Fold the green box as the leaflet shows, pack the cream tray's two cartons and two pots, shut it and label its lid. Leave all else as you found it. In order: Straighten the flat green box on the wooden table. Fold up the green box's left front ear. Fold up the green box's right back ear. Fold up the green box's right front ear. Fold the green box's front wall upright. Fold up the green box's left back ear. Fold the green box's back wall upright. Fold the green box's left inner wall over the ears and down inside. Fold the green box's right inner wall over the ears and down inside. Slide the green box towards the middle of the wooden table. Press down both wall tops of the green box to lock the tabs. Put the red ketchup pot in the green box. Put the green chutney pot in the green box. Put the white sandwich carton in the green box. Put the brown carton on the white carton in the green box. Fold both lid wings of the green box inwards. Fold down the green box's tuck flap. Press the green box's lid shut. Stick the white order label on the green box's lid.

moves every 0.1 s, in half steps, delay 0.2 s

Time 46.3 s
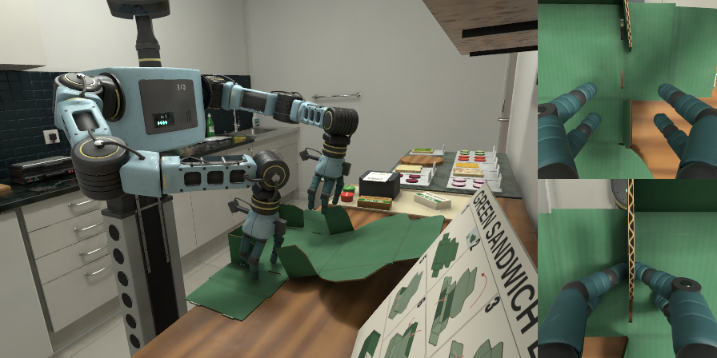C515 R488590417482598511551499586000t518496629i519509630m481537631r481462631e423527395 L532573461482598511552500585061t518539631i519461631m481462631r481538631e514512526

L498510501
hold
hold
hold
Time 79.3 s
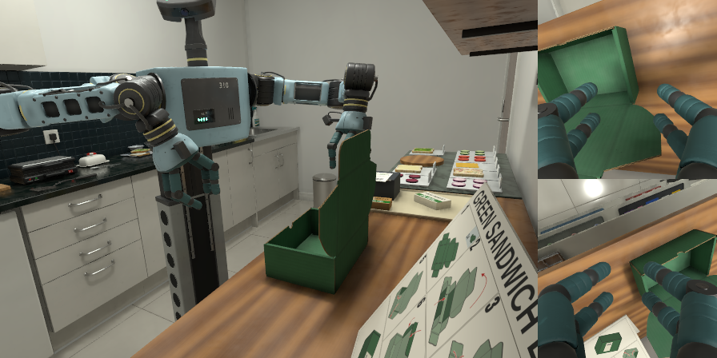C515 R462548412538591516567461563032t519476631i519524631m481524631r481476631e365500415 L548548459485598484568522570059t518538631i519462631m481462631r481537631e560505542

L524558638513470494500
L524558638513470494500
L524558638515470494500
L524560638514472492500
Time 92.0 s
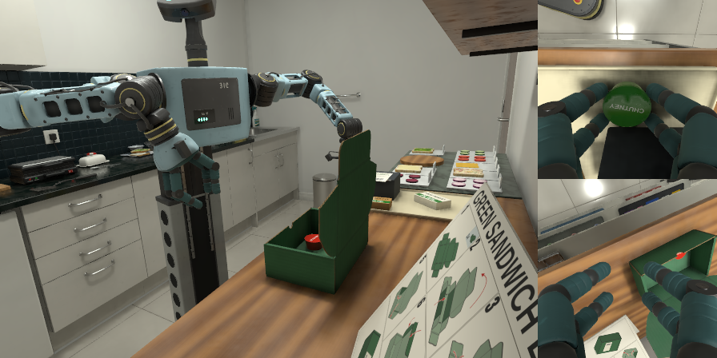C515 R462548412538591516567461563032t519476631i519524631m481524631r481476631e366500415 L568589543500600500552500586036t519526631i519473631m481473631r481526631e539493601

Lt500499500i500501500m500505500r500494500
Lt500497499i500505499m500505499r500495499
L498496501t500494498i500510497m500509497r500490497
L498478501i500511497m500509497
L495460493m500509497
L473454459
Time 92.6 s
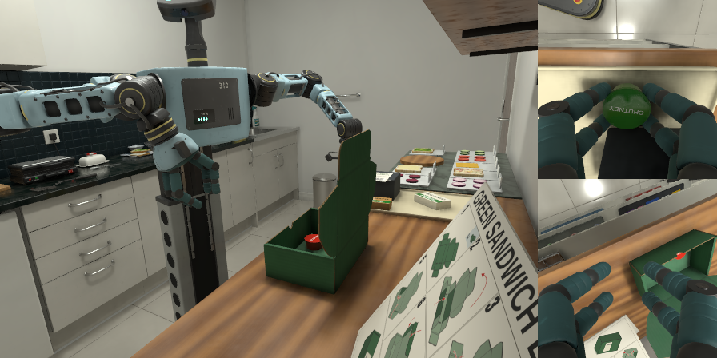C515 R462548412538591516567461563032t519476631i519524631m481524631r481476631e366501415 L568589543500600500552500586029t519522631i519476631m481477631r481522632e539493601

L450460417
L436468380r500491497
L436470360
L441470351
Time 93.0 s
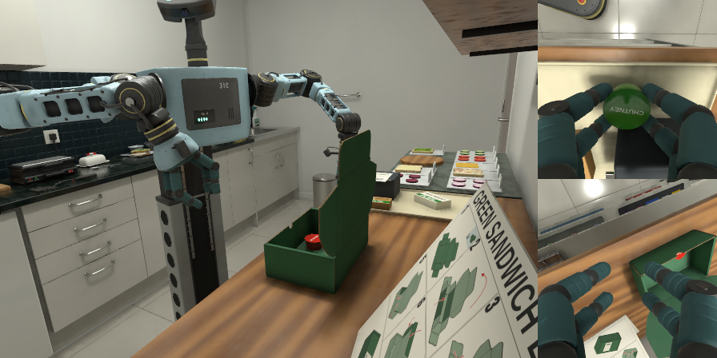C515 R462548413538591516567461563032t519476631i519524631m481524631r481476631e366501415 L566584540500600500552500586028t519522631i519477631m481477631r481521631e539493601

L446468349
L450468347t500494498m500509497r500490496e566554377
L455466347i500509497m500508498r500491497
L458466346t500495499
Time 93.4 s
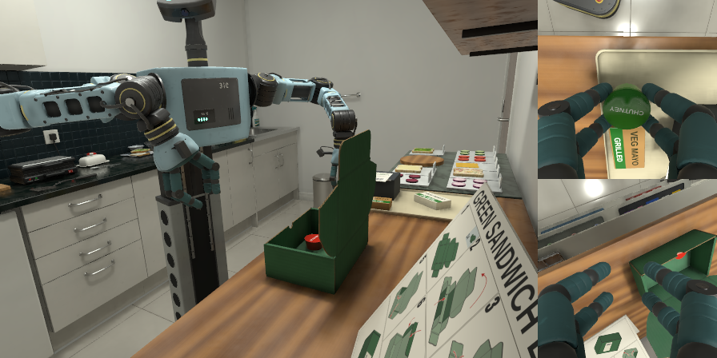C515 R462548412538591516567461563032t519476631i519524631m481524631r481476631e366501415 L556579516500600501552499586028t519522631i519477631m481477631r481521631e550502588

L460466345
L459466343t500495499i500510497m500509498
L457468344t500494498i500511497m500510497r500490497
L456470345t500493498i500512496m500512497r500488496
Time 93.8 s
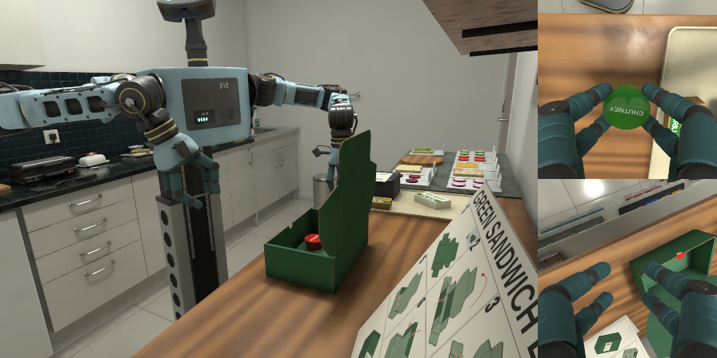C515 R462548412538591516567461563032t519476631i519524631m481524631r481476631e366500415 L550574491500600501552499586028t519522631i519477631m481477631r481521631e559509566

L454474346t500492498i500513496m500512496e481506342
L452478346t500493498e467502346
L452484346e453494344
L452494346
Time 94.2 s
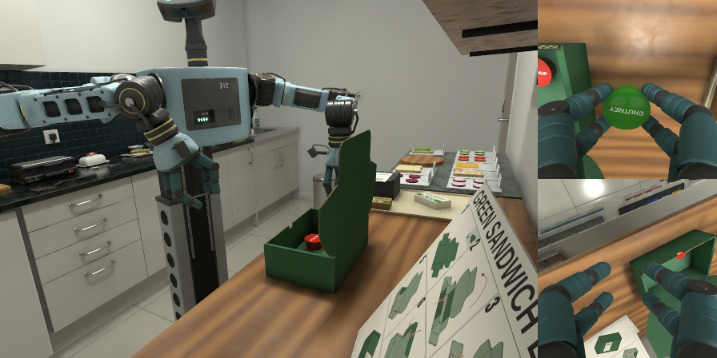C515 R462548412538591516567461563032t519476631i519524631m481524631r481476631e366500415 L545570470500600501552499586027t519521631i519477631m481478631r481521631e559512541

L455502354
L468504392
hold
hold
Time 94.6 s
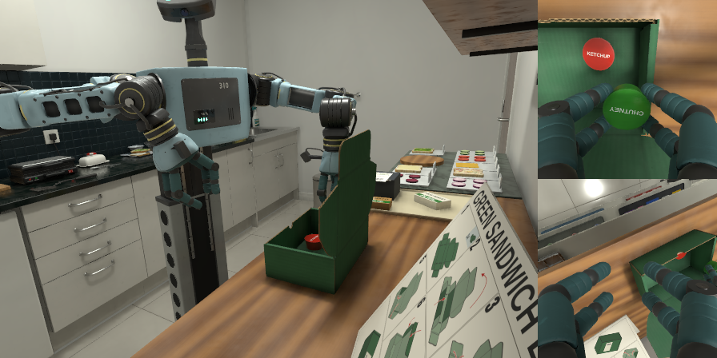C515 R462548412538591516567461563032t519476631i519524631m481524631r481476631e366500415 L537567445500600502552499586027t519521631i519478631m481478630r481521631e551512517

hold
L502500504t500496499i500509498m500507498r500492498
hold
hold
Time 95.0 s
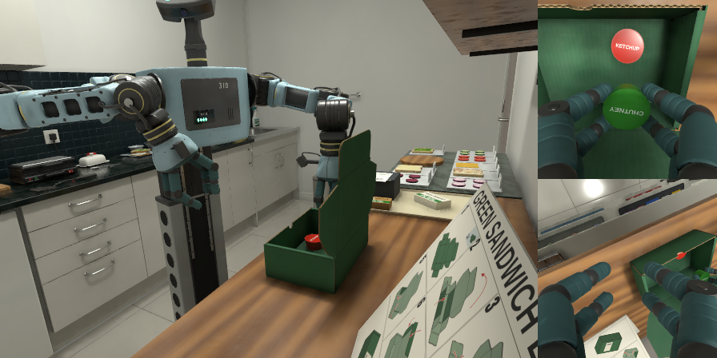C515 R462548412538591516567461563032t519476631i519524631m481524631r481476631e366500415 L534568434500600501552499586027t519521631i519478631m481478630r481521631e546511510

hold
L499534503
L499566503
L499594503
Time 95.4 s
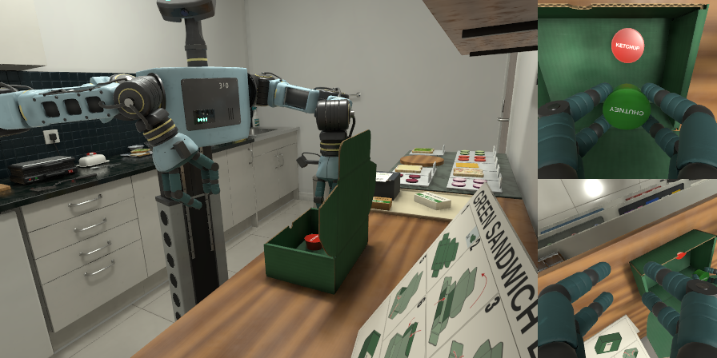C515 R462548412538591516567461563032t519476631i519524631m481524631r481476631e365500415 L534568434500600500552500586028t519521631i519477631m481478630r481521631e546512510

L499598503
L499588503t499494499i500511497m500510498r500489497
L500570504t499493498i500512496m500511497r500488496
L500546504i500513496m500512497r500487496
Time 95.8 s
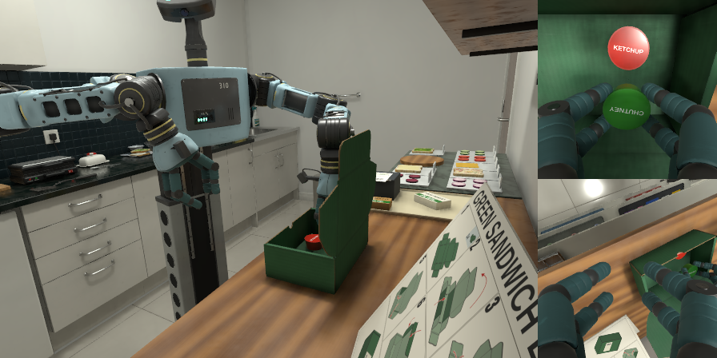C515 R462548412538591516567461563032t519476631i519524631m481524631r481476631e365500415 L534580434500600501552500586028t519521631i519477631m481477630r481521631e544517510

L500524504
Lt500495499i500508498m500508498r500492498
hold
hold
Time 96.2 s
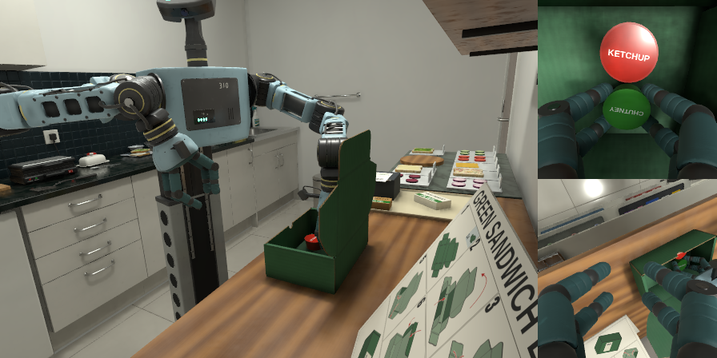C515 R462548412538591516567461563032t519476631i519524631m481524631r481476631e365500415 L534589434500600500552500586027t518521631i519478631m481478631r481521631e542521509

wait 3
L502496504
hold
hold
L500498504
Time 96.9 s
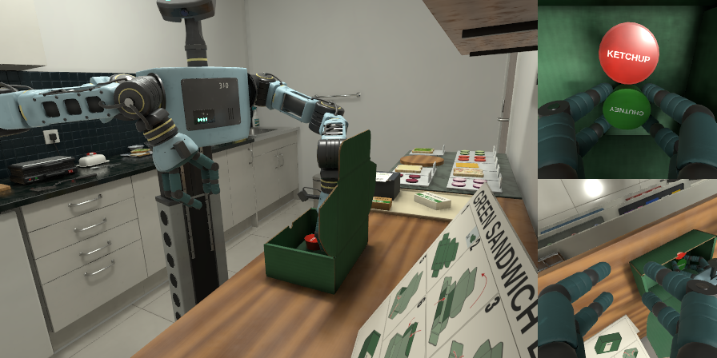C515 R462548412538591516567461563032t519476631i519524631m481524631r481476631e365500415 L534589434500600500552500586028t518522631i519477631m481478631r481521631e542521509

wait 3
L499496503t500498499i500504499m500504499r500496499
L501492502t500501500i500501500m500501500r500501500
L501482502t500502500i500498500m500498500r500502500
L502470504t500504500i500496500m500496500r500504500e506484499
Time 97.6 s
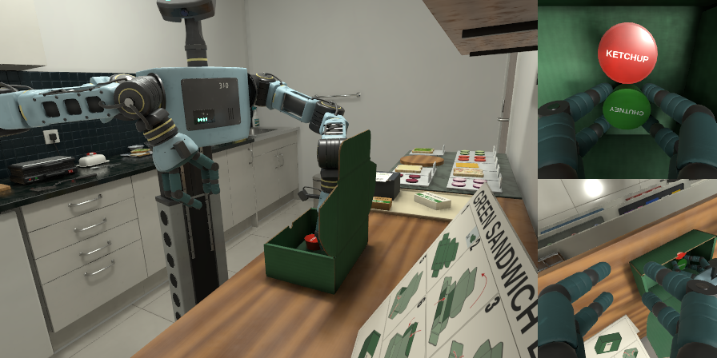C515 R462548412538591516567461563032t519476631i519524631m481524631r481476631e365500415 L534589434500600500552500586029t519522631i519477631m481477631r481521631e542521510

L500446504t500507500i500493500m500493500r500507500e513472501
L500422504t500507500i500493500m500492500r500508500
L499404503500498500500t500504500i500496500m500496500r500505500
L501402502t500501500i500499500m500499500r500502500
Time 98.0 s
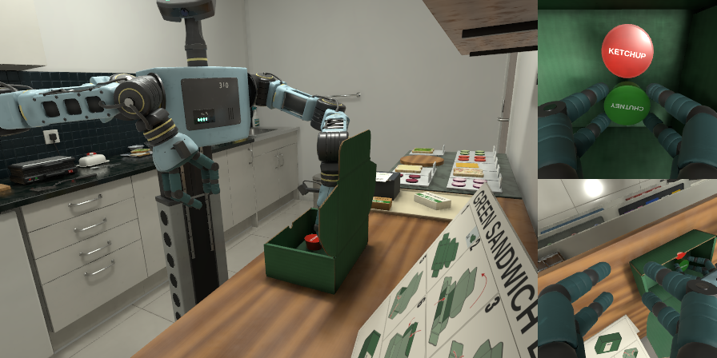C515 R462548412538591516567461563032t519476631i519524631m481524631r481476631e365500415 L534584434500600500552500586039t519528631i519472631m481472631r481527631e543519510

L499428503
L500458504
L502482504500500500500
hold
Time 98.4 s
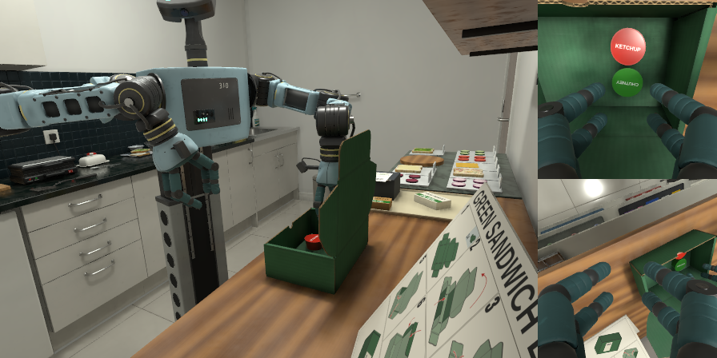C515 R462548412538591516567461563032t519476631i519524631m481524631r481476631e365500415 L534571434500600500551500586044t519530631i519470631m481470631r481530631e546513510

hold
hold
L521498548497508499500t500506500i500494500m500494500r500506500
L547496591494516496500t500518500i500482500m500482500r500518500
L579496625491524495500t500519500i500481500m500481500r500519500
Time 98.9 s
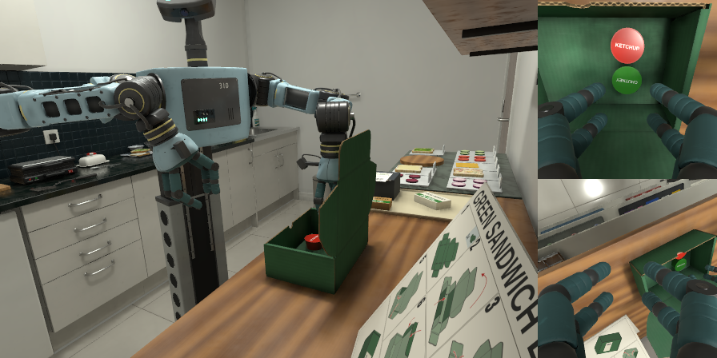C515 R462548412538591516567461563032t519476631i519524631m481524631r481476631e365500415 L534569434500600500551500586044t519530631i519470631m481470631r481530631e546512510

L602496632490532493500m500485500e566488646
L617500626490536491500
L625502615490540491500
L630506607489540490500
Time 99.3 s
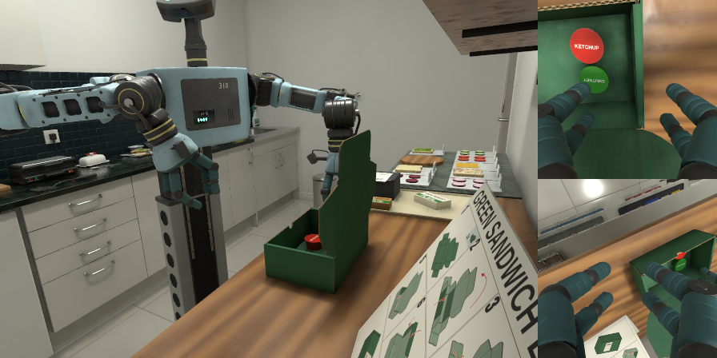C515 R462548412538591516567461563032t519476631i519524631m481524631r481476631e365500415 L544569449502600496560502580079t519548631i519453631m481453631r481547632e555512527

L637510602491540489500i500499500
L639516598492536491500
L640520595492534491500
L641522593492530491500
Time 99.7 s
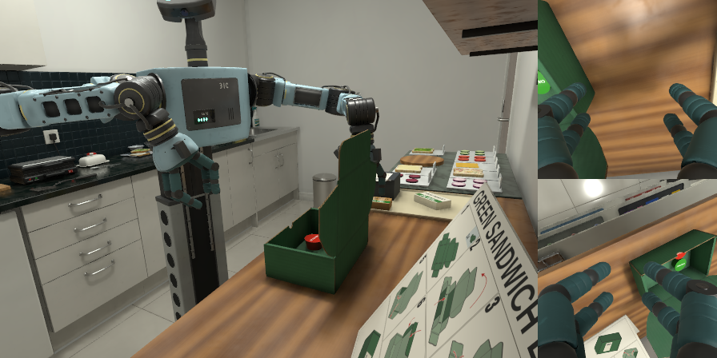C515 R462548412538591516567461563032t519476631i519524631m481524631r481476631e365500415 L564569466506599488576503565083t519550631i519451631m481450631r481549631e560510549

L641522591492528492500e492488562
L641522593492524492500e493488549
L641522593492524492500
L640520594492522492500
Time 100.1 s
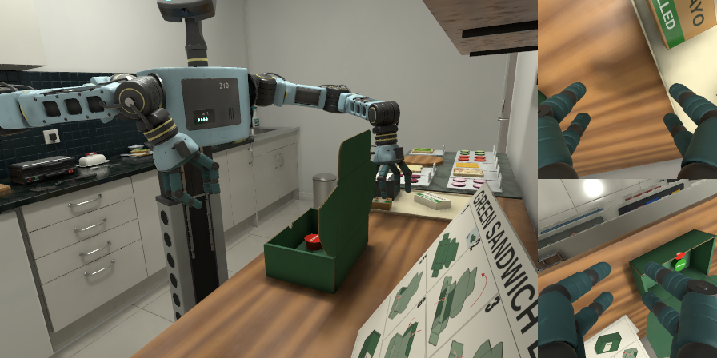C515 R462548412538591516567461563032t519476631i519524631m481524631r481476631e365500415 L583572478507598483585503552083t519550631i519450631m481450631r481549631e559509562

L640518595492522492500
L639514596492524492500
L632510591492524492500
L593506568
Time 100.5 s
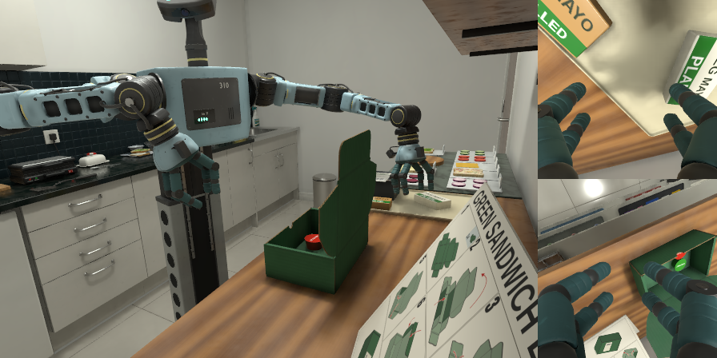C515 R462548412538591516567461563032t519476631i519524631m481524631r481476631e365500415 L605576493507597478591502541083t519550631i519450631m481450631r481549631e559508567

hold
L518500516
hold
hold
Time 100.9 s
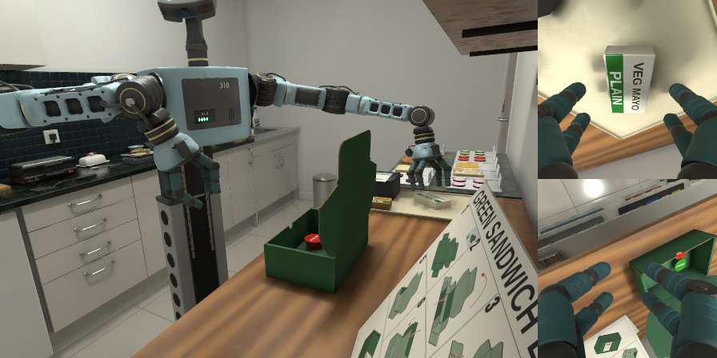C515 R462548412538591516567461563032t519476631i519524631m481524631r481476631e365500415 L625578506507596474595501530083t519550631i519450631m481450631r481549631e559510564

hold
L500524496t500495500i500504500m500505500r500496500
L501548493
L501562488499502498500t500495500i500504500r500496500
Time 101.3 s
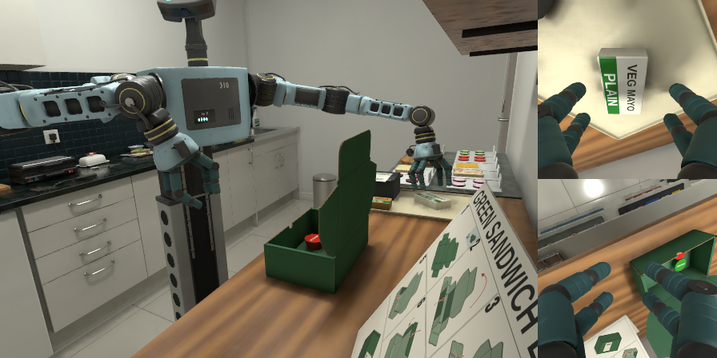C515 R462548412538591516567461563032t519476631i519524631m481524631r481476631e365500415 L626578507508596474596500530083t519550631i519450631m481450631r481549631e559510563

L500558489t500495500i500504500m500505500r500496500
L499538492t500495500i500504500m500505500r500496500
L498520496t500495500i500504500m500505500r500496500
Lt500495500i500505500m500505500r500496500
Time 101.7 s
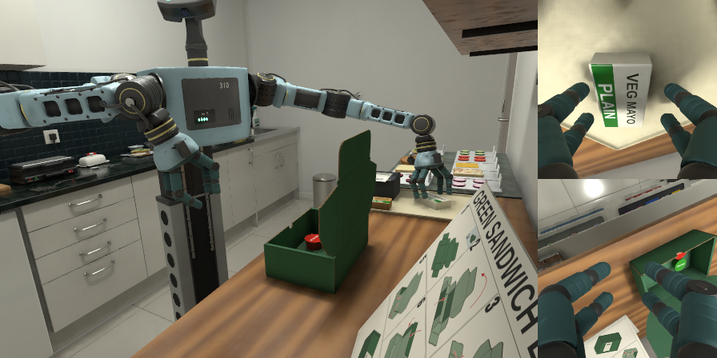C515 R462548412538591516567461563032t519476631i519524631m481524631r481476631e366500415 L627586505508596473596500529073t519544631i519454631m481455631r481545631e559513559

Lt500495500i500505500m500505500r500496500
Lt500495500i500505500m500505500r500496500
Lt500495500i500505500m500505500r500495500
Lt500495500i500505500m500505500
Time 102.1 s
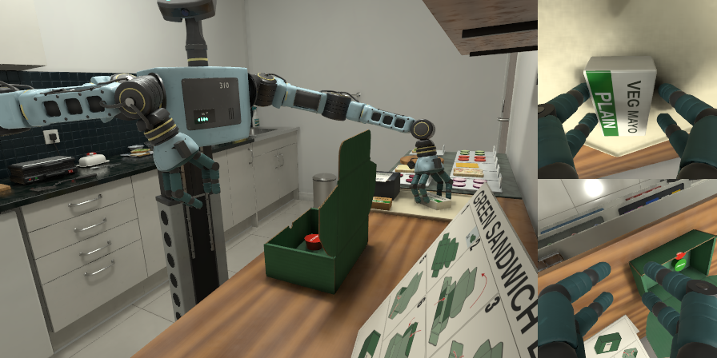C515 R462548412538591516567461563032t519476631i519524631m481524631r481476631e365500415 L627588505508596473596500529064t519539631i519459631m481460631r481542631e559515558

Lt500495500i500505500m500505500r500495500
Lt500500501i500501500m500505500r500495500
L496494502t500501500m500500499r500495500
L496478506t500499500m500501500r500499500
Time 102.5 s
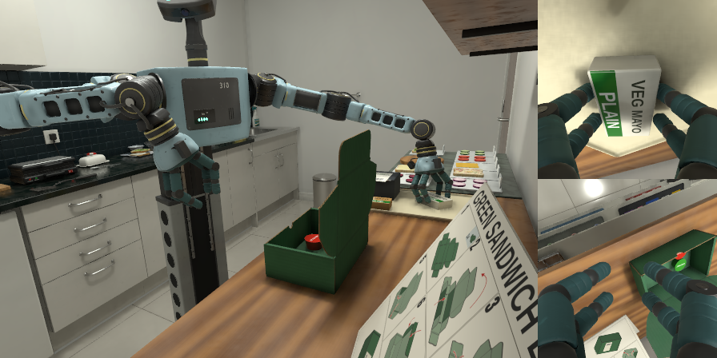C515 R462548412538591516567461563032t519476631i519524631m481524631r481476631e366500415 L627588505508596473596500529053t519533631i519463631m481465631r481537631e559515558

L488460507t500495499i500506499m500506499r500495499
L453454488500496500500t500492498i500512498m500512498r500489498e500468550
L409458462500490500500t500490498i500515497m500515497r500485497
L372464443501484502500i500514498
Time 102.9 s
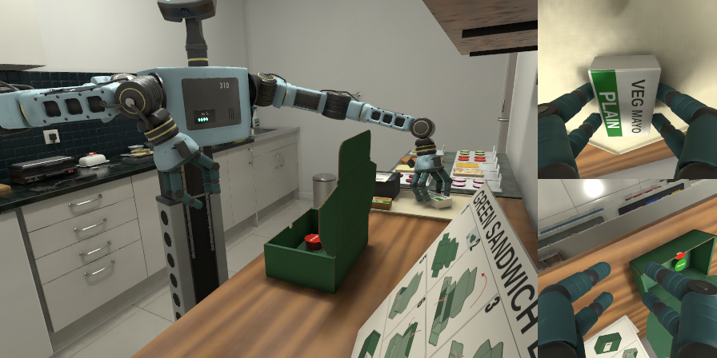C515 R462548412538591516567461563032t519476631i519524631m481524631r481476631e365500415 L626586505508596473596500529053t519533631i519464631m481465631r481535631e559514560

L353464434501478502500m500514498r500487498
L346464434499472503500
L346462432498468501500
L346462432498466501500
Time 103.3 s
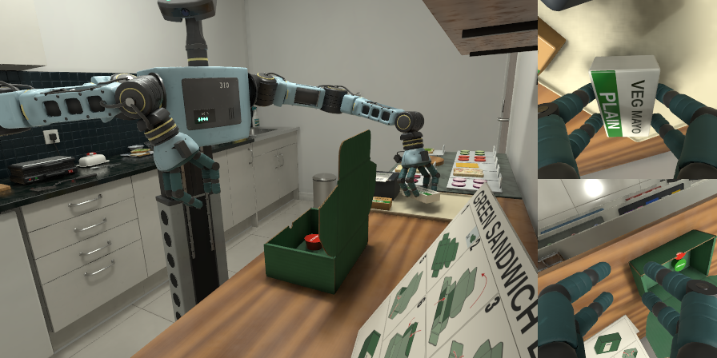C515 R462548413538591516567461563032t519476631i519524631m481524631r481476631e365500415 L611580498511596475593499536049t519531631i519466631m481467631r481533631e558509570

L347462430499466503500
L351462424499466503500
L353466419499468503500e515510439
L358468412498470501500e516514417
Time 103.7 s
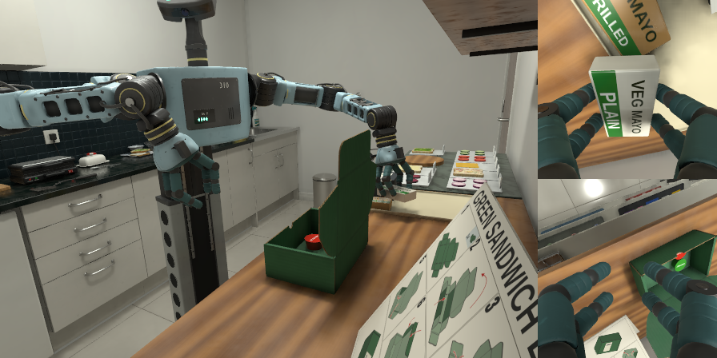C515 R462548412538591516567461563032t519476631i519524631m481524631r481476631e366500415 L588574487515596477586499551049t519531631i519466631m481467631r481533631e557507572

L362474406498474501500e514516398
L366476399498478501500
L371480395500480500500
L375482391500482500500
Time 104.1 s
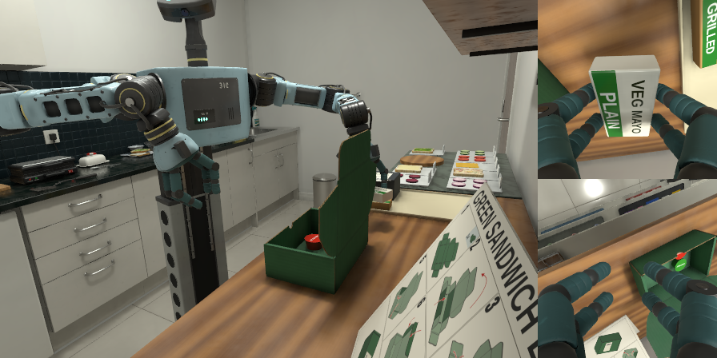C515 R462548412538591516567461563032t519476631i519524631m481524631r481476631e366500415 L568570476518596479577500564049t519531631i519466631m481467631r481533631e559509561

L381486384500484500500
L385490378498486501500
L392494373498488501500
L399496370498486501500e429504350
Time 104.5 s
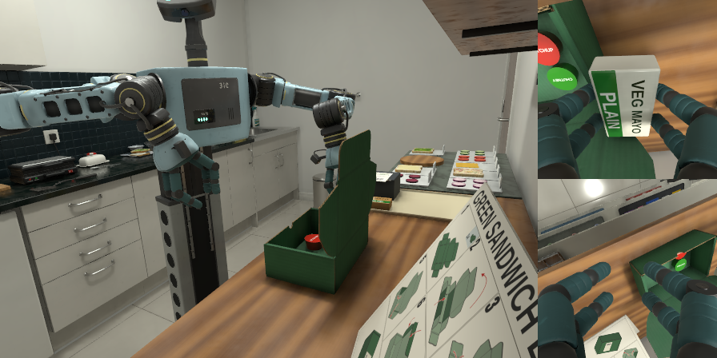C515 R462548412538591516567461563032t519476631i519524631m481524631r481476631e366500415 L547567456520596482569499573049t519531631i519466631m481467631r481533631e559513540

L405500365498484501500e413500352
L418502359498476501500e394492354
L432504360497472499500
L455504398497476499500
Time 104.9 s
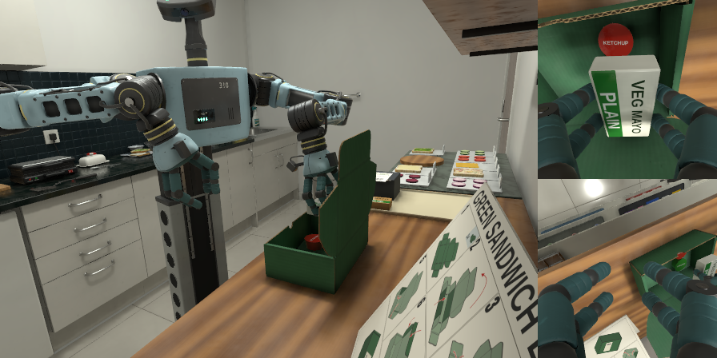C515 R462548412538591516567461563032t519476631i519524631m481524631r481476631e366500415 L531567436522596484563499578049t519531631i519466631m481467631r481533631e549515515

L475502443
L491500480
hold
hold
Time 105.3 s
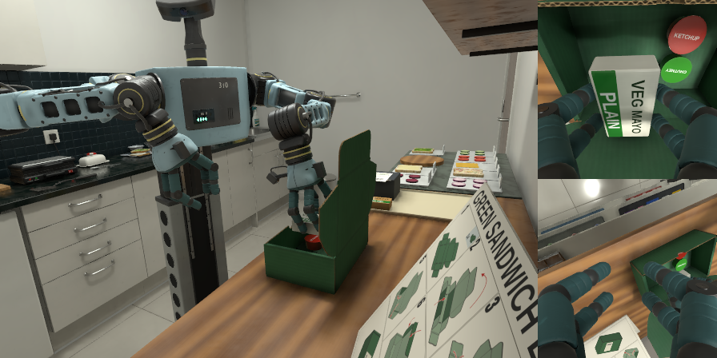C515 R462548412538591516567461563032t519476631i519524631m481524631r481476631e366500415 L522568417524596487552499585049t519531631i519466631m481467631r481533631e533513498

hold
L501532502
L499566503
L500592504
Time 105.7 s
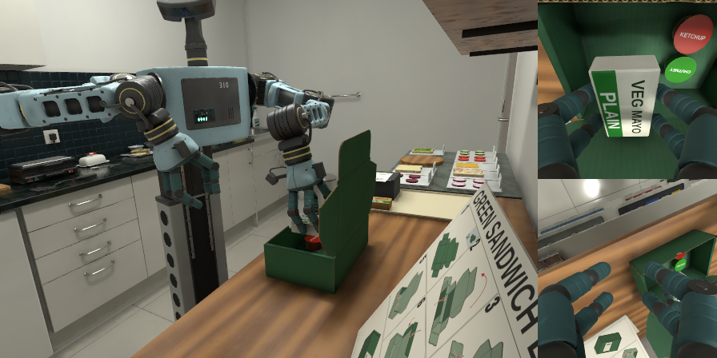C515 R462548412538591516567461563032t519476631i519524631m481524631r481476631e366500415 L522568417524596486551500586049t519531631i519466631m481467631r481533631e532513497

L500598504
L500588504
L499572503
L499544503
